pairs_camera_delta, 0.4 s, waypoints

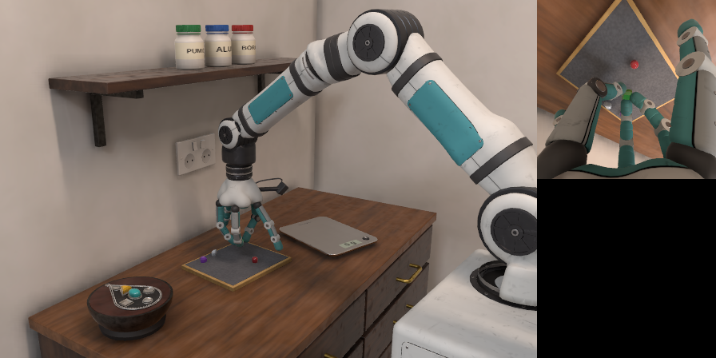R -64 139 1213, 1 96 28, -72 20 -66, 12, tips 0 -14 146, 94 -30 143, 8 11 147, -8 12 146, -100 -33 140. Base. Camera 540, -1 -96 -28

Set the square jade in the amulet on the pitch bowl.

position x=-46 y=-14 z=-77 rotation rx=+0.1 ry=+7.7 rz=+2.2 grip=-12 thumb thumb_x=+0 thumb_y=+6 thumb_z=-3 index index_x=-2 index_y=+1 index_z=+1 middle middle_x=-3 middle_y=-6 middle_z=-3 ring ring_x=+2 ring_y=-4 ring_z=-3 little little_x=+0 little_y=+0 little_z=+0 | base forward=+0 left=+0 turn_left=+0.0
